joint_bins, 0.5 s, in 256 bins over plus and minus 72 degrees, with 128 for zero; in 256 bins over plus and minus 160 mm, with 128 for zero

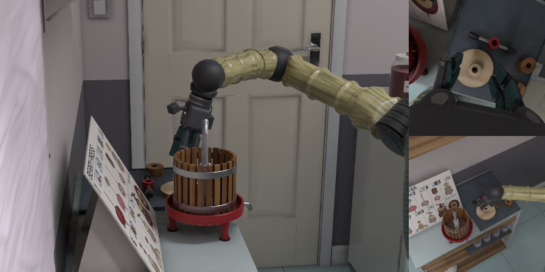R joints 142 77 50 121 90 84 55, 632 -454 114, 30 -7 -95, -25 -97 0, 66. Torso joints 423. Camera 1324 1150 685, -41 -87 -28, -90 43 1

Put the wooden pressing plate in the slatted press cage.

125 129 125 129 124 123 129 150 128
